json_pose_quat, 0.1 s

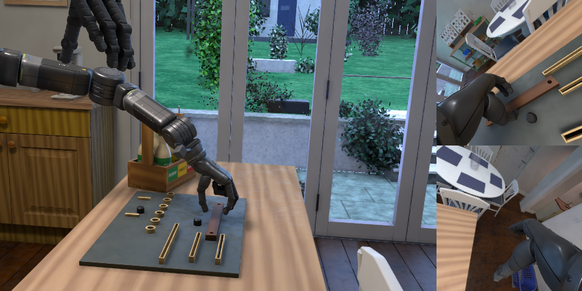R 595 -288 460, 0 0 -100, 94 -34 0, 96, tips 15 -12 123, 21 106 124, 4 106 125, -13 107 122, -28 104 102. L 666 250 53, 0 0 -100, -99 -12 0, 39, tips 15 -20 124, 24 -74 125, 6 -73 125, -10 -40 66, -21 -39 60. Base. Camera 898 -899 494, -19 96 -23, 98 21 4
{"right": {"position": [0.595, -0.288, 0.460], "rotation": [0.000, -0.819, -0.573, 0.001], "gripper": 0.096, "thumb": [0.015, -0.012, 0.123], "index": [0.021, 0.106, 0.124], "middle": [0.004, 0.106, 0.125], "ring": [-0.013, 0.107, 0.122], "little": [-0.028, 0.104, 0.102]}, "left": {"position": [0.666, 0.250, 0.053], "rotation": [0.001, 0.748, -0.663, -0.001], "gripper": 0.039, "thumb": [0.015, -0.020, 0.124], "index": [0.024, -0.074, 0.125], "middle": [0.006, -0.073, 0.125], "ring": [-0.010, -0.040, 0.066], "little": [-0.021, -0.039, 0.060]}, "base": [0.000, 0.000, 0.000]}

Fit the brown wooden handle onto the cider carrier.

{"left": {"position": [0.666, 0.250, 0.041], "rotation": [-0.003, 0.748, -0.663, -0.001], "gripper": 0.036, "thumb": [0.015, -0.022, 0.124], "index": [0.024, -0.072, 0.125], "middle": [0.006, -0.071, 0.125], "little": [-0.022, -0.039, 0.060]}}
